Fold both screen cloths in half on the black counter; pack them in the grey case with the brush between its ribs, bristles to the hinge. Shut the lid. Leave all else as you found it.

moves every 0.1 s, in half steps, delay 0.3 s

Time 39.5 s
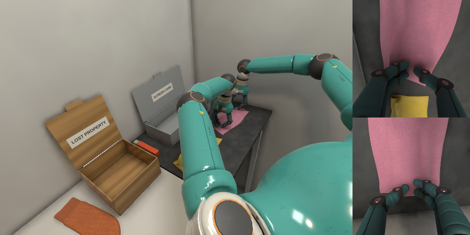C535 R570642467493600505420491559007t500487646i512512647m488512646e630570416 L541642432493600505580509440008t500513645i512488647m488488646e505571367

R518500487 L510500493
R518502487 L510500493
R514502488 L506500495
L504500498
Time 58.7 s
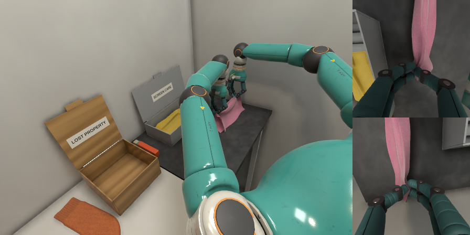C535 R566624471496600504426495567000t500486645i512501646m488501646e621563415 L535623437496600503574505433000t500513644i512501645m488501645e507566366

R415452441505494506500 L422454436505494506500
R416454443505494506500 L422454438505494506500
R416454443506496508500 L422454438504494507500
R414456444506496508500 L422454441504494507500
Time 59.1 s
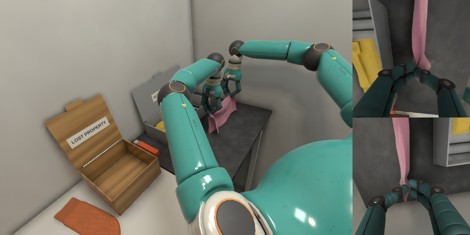C535 R552616462492599507424490564000t500486645i512501646m488501646e618558414 L522616427492599508576511436000t500513644i512501645m488501645e484555358

R412456448506494508500e451472482 L418456442506496508500
R406476473507494510500e434488484 L413476469507496510500e442490446
R402498504508496512500e420510488 L407500501507496510500e461500466
R405520538508498512500 L409518536507498510500
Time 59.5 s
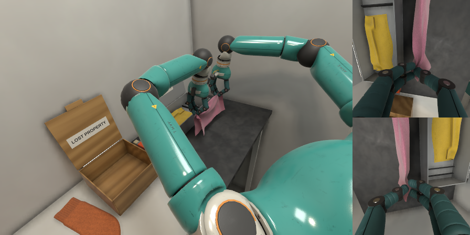C535 R531605448485598511422481560000t500487645i512501646m488501646e609553411 L503605412485598512577519440000t500513644i512501645m488501645e467549345

R416542555510500511500 L415542553505500511500
R429554555511500513500 L428554553506500513500
R442562549511500513500 L441564547509500513500
R452570542511500513500 L452570539512500514500
